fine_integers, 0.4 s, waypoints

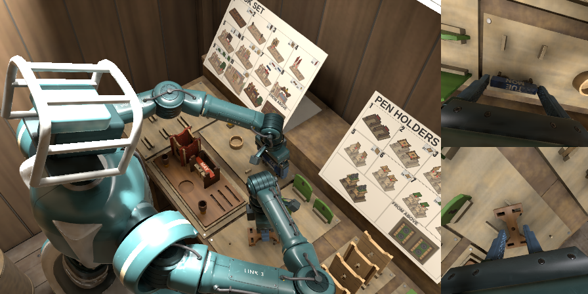R 369 -237 42, -1 -17 -99, -63 -76 14, 36. L 563 -83 28, 12 -1 -99, 10 99 0, 101. Base. Camera -95 -573 1191, 40 45 -80, 74 -67 -1
36874,-23705,4227,28038,-10002,725,3643,56264,-8310,2798,1577,30156,-122,10100,0,0,0

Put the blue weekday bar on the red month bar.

36879,-23703,4229,28038,-10003,724,3643,56266,-8308,2813,1571,30158,-125,7921,-17,1,0
